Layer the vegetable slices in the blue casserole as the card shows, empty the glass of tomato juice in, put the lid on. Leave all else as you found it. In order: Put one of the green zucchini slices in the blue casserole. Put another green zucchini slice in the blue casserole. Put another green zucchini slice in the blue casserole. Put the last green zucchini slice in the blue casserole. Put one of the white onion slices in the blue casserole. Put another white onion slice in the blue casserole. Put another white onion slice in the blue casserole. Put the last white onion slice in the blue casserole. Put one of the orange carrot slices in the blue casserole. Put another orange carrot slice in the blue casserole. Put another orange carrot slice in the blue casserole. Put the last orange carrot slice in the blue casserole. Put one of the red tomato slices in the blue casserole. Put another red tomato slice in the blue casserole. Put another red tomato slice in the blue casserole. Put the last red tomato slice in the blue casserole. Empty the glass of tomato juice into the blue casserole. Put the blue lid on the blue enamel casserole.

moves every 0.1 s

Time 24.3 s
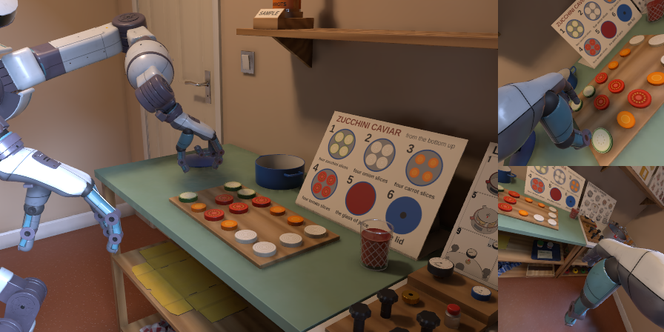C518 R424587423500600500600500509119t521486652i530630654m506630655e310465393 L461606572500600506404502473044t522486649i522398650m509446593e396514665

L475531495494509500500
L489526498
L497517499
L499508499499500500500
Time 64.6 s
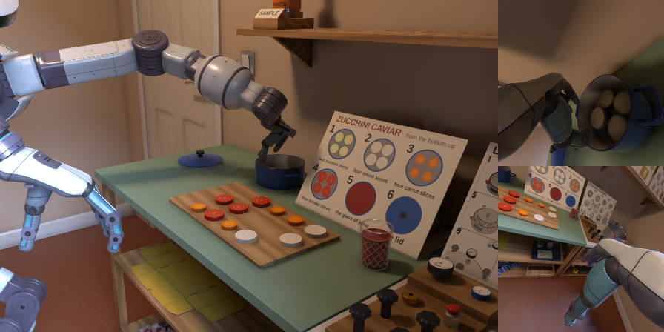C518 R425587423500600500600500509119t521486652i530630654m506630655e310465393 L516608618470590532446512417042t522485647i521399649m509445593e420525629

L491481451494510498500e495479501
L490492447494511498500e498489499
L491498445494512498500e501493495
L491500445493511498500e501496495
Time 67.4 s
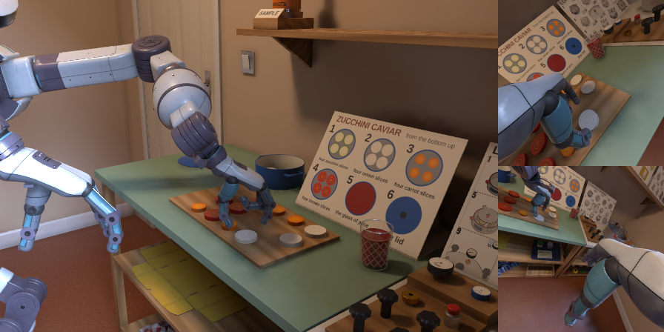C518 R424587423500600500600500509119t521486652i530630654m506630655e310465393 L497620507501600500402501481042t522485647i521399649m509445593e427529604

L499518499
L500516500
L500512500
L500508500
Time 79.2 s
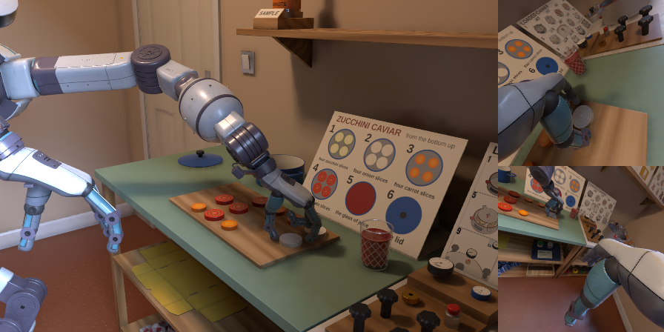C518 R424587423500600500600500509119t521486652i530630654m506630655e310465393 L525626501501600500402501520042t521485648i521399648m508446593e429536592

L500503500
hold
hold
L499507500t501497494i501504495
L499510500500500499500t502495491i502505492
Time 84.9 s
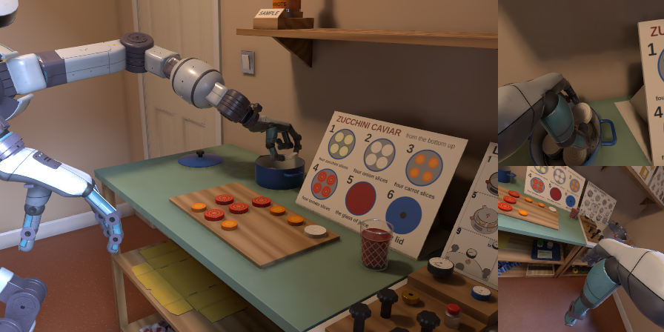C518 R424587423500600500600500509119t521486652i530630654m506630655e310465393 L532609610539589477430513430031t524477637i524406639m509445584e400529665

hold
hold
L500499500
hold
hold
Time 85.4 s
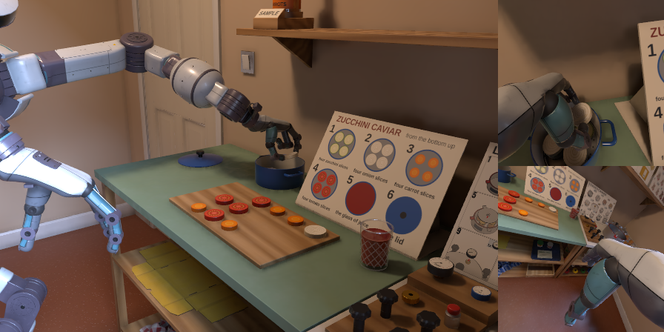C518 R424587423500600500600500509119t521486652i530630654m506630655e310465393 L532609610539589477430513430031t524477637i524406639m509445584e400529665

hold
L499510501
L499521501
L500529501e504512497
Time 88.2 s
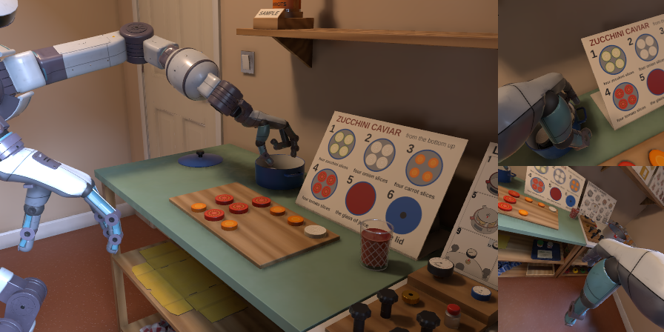C518 R424587423500600500600500509119t521486652i530630654m506630655e310465393 L524603584527594479414514452042t522485647i521399649m508445593e403521659

L500500445506515505500e519490469
L506498444506515504500e521491464
L510499445506514504500e522496461
L514498445506514503500e522498458
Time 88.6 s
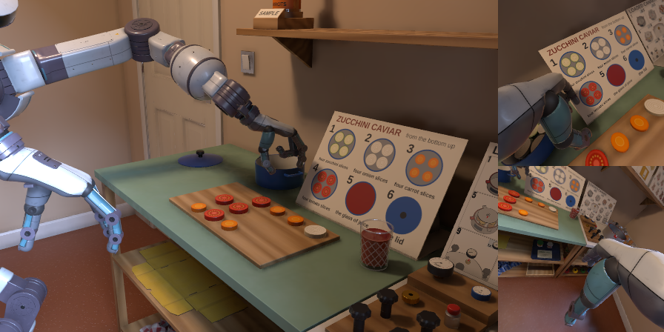C518 R424587422500600500600500509119t521486652i530630654m506630655e310465393 L526603561517597483405512472042t522485647i521399649m508445593e412518644

L516500446506514503500e522501455
L518500447506514504500e520502453
L518500447506514504500e519505451
L518501447506514503500e518511451
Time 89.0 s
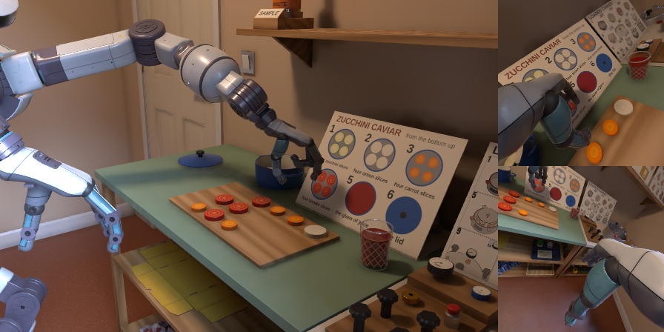C518 R424587423500600500600500509119t521486652i530630654m506630655e310465393 L533603539508599490400508494042t522485647i521399649m508445593e421519623

L519504447506514503500e517517448
L519509449506514503500e515522446
L516520454505513503500e512527449
L513529463505512502500
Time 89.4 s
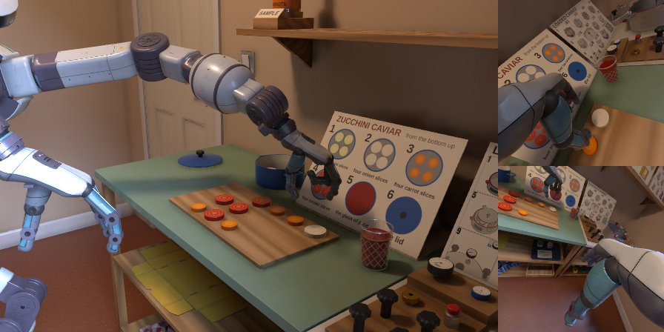C518 R424587422500600500600500509119t521486652i530630654m506630655e310465393 L540608518501600498401501515042t522485647i521399649m508445593e427528601

L508530477503508501500
L504525490
L502515499500501499500
L500507501500500499500
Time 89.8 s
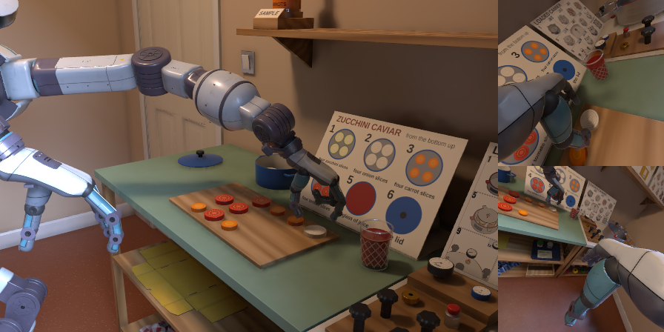C518 R425587423500600500600500509119t521486652i530630654m506630655e310465393 L541617513500600500402500520042t522485647i521399649m508445593e429537592

hold
hold
hold
hold
hold
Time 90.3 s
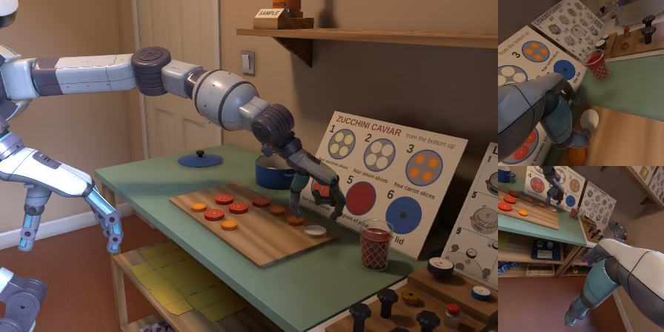C518 R424587423500600500600500509119t521486652i530630654m506630655e310465393 L541617514501600500402501520042t522485647i521399649m508445593e429537592

hold
L500507498
L500515495
L500520495e500508492
L500518498
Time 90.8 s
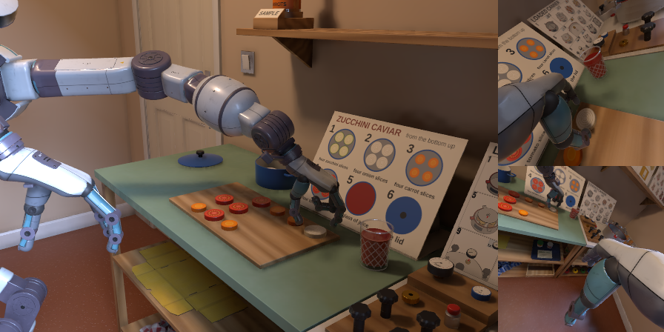C518 R424587423500600500600500509119t521486652i530630654m506630655e310465393 L541623512501600499402501520042t522485647i521399649m508445593e429540590

L500512500
L500508501
L500505500
L500504500
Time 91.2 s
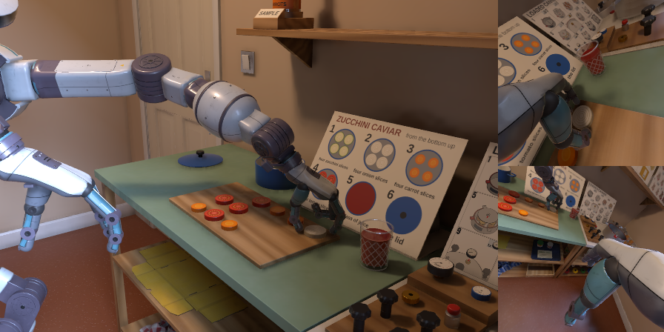C518 R424587423500600500600500509119t521486652i530630654m506630655e310465393 L541626512501600500402501520042t522485647i521399649m508445593e429542589

hold
hold
L499506501t501496494i501503494
L498510502500500499500t502495492i502505492
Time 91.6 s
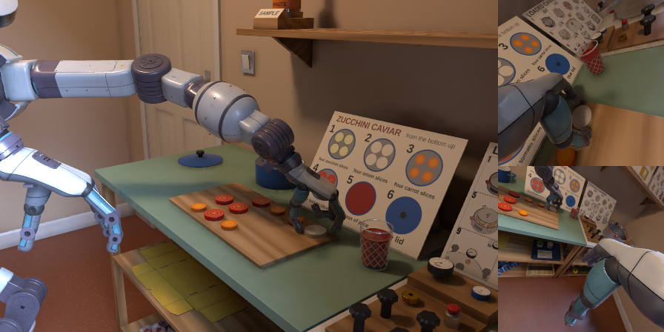C518 R424587423500600500600500509119t521486652i530630654m506630655e310465393 L541627512501600500402501520041t522484646i522401648m508445593e429542589

Lt502495492i502504492
Lt500497500i500502500m500500499
Lt500494499i500506499m500500496
L500502500t500500499i500500499m500500501
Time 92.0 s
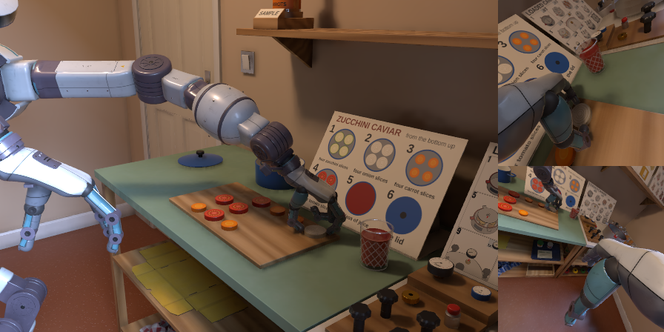C518 R424587423500600500600500509119t521486652i530630654m506630655e310465393 L541628513501600500402501520033t523479640i523406642m509445591e429543590

Lt500499499i500500499m500500501
Lt500497499i500503499m500500499
Lt501495499i501505499m500501496
Lt501496499m500500496
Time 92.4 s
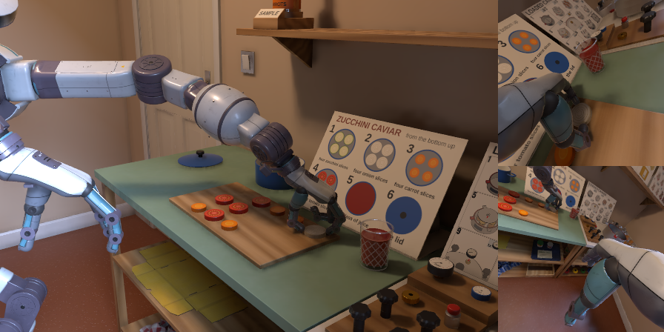C518 R424587423500600500600500509119t521486652i530630654m506630655e310465393 L541629513501600500402501520031t523477638i524407641m509446590e429543590

Li500502499m500500496
Lt500498499m500500496
L500501500m500500496
Lm500500496
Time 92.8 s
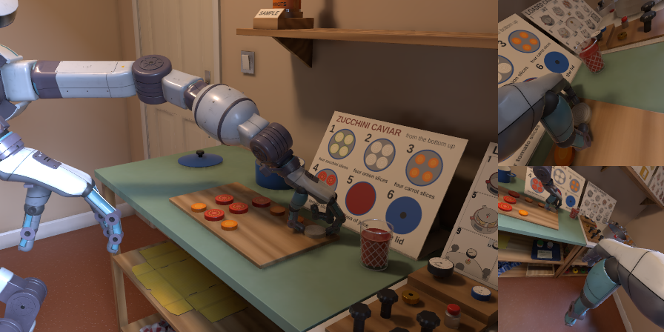C518 R424587423500600500600500509119t521486652i530630654m506630655e310465393 L541629513501600500402502520030t523477638i524407640m509446585e429543590

hold
L500498500t500499500m500500499
L500495500i500501499
L501491500m500500501
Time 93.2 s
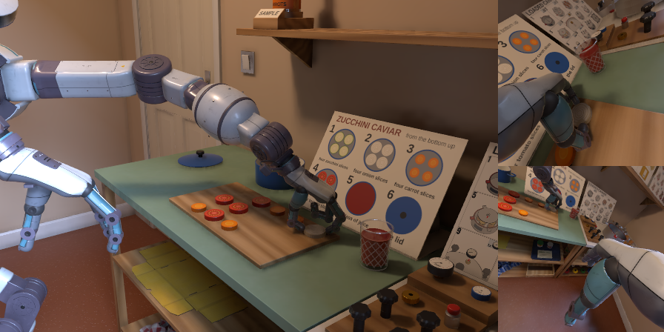C518 R424587423500600500600500509119t521486652i530630654m506630655e310465393 L541628513502600500402502520031t523477638i524407640m509446582e429543590

L500488500
L500485500
L500483500
L499478504500501500500e499484507
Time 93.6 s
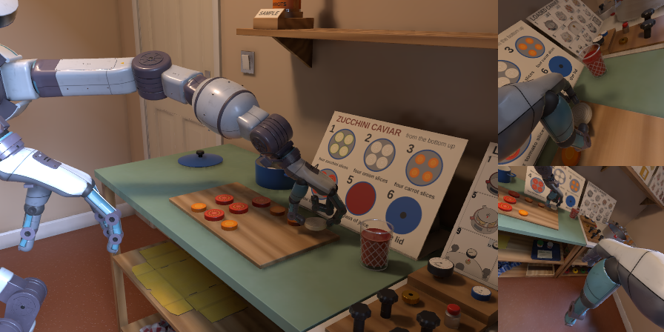C518 R424587423500600500600500509119t521486652i530630654m506630655e310465393 L541622513502600500402502520031t523477638i524406639m509446583e429540592

L497474510501501499500
L493468521503502498500m500500501
L490465531504503497500
L488467540505504497500e489467541
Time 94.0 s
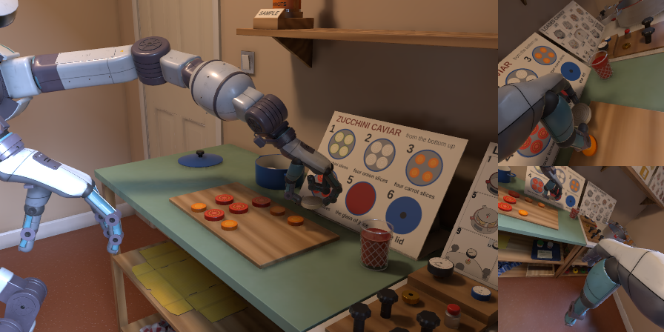C518 R424587422500600500600500509119t521486652i530630654m506630655e310465393 L539610521505600503403504523031t523477638i524406639m509446584e427529602

L486475545505504497500e488470543
L485484549505504498500e486476545
L484492551505504498500e484483547
L484497552505504498500e483486545
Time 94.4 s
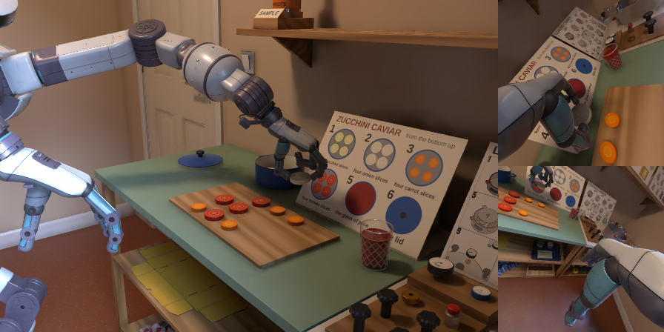C518 R424587422500600500600500509119t521486652i530630654m506630655e310465393 L533602541511599510405507529031t523477638i524406639m509446584e422518621

L483500552505504498500e482490544
L484501552505504497500e481491542
L485500552505504497500e479493542
L486500552505504498500e479495539
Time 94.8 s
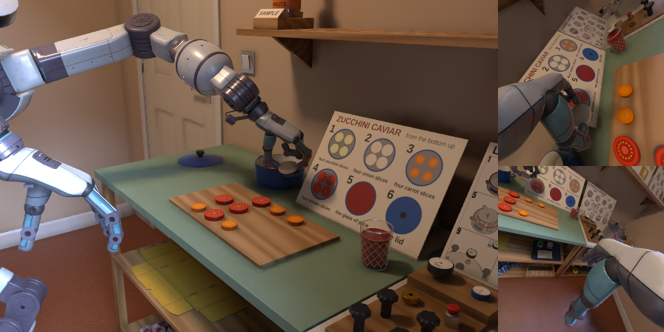C518 R424587423500600500600500509119t521486652i530630654m506630655e310465393 L526602564517597517407510535031t523477638i524406639m509446584e413514639

L488501553505504498500e477495538
L491501553505503497500
L495500554505503497500e478513539
L499500554505504497500e479516536
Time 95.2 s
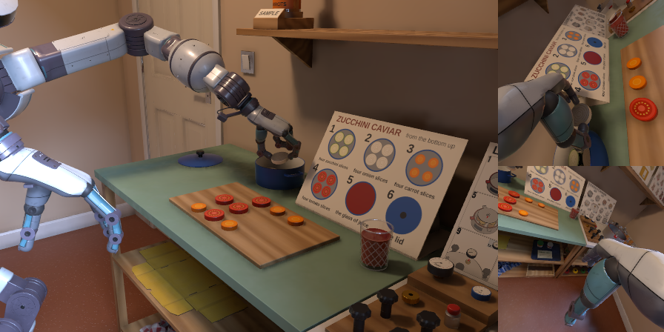C518 R424587422500600500600500509119t521486652i530630654m506630655e310465393 L523602586522595523409511541031t523477638i524406639m509446584e404515656

L503502555505504497500e482508527
L509501553505504497500e485502519
L513501551505504497500e488503515
L514505549505503497500e491508513
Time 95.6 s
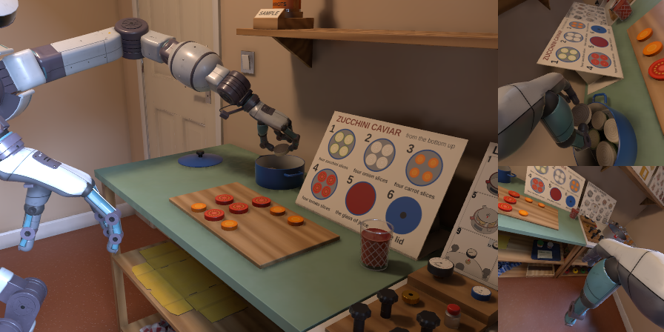C518 R424587423500600500600500509119t521486652i530630654m506630655e310465393 L526602609528592528413512547031t523477638i524406639m509446584e397518666

L514508546504503497500e491520516
L510515533503502498500e495524512
L506517519502501498500e498516506
L502512506
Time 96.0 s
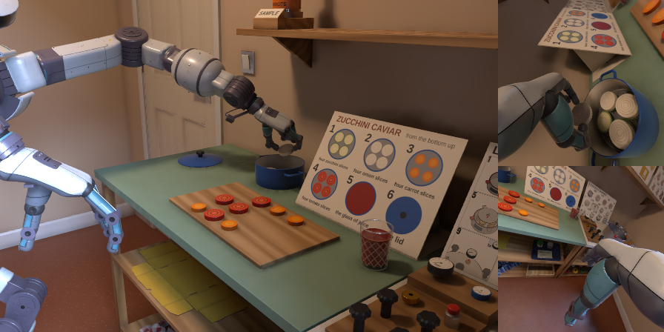C518 R424587423500600500600500509119t521486652i530630654m506630655e310465393 L531607623531590531415512550031t523477638i524406639m509446584e395525670

L501504501
hold
hold
hold
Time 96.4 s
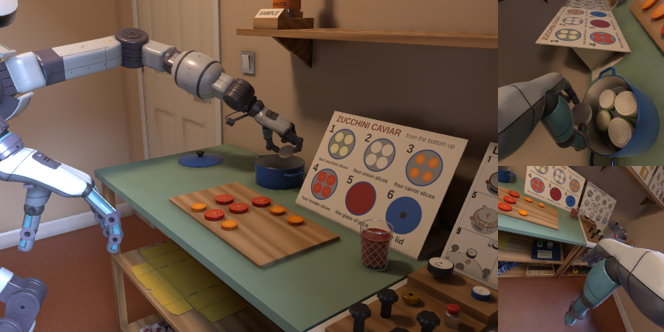C518 R424587422500600500600500509119t521486652i530630654m506630655e310465393 L531609624532589531415513551031t523477638i524406639m509446584e395526670

hold
hold
hold
hold
